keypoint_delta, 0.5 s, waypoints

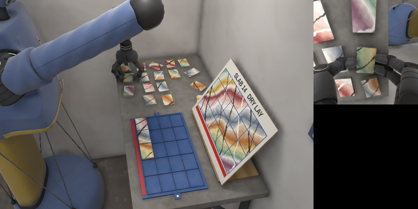R -162 961 1301, -1 100 0, -100 -1 2, 41, tips 0 -33 160, 15 31 161, -15 31 161. Base. Camera 1810, -1 66 75, 100 1 0

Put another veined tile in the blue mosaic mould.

R500482495487499499517500501t500505498i500497499m500497499 B500500500
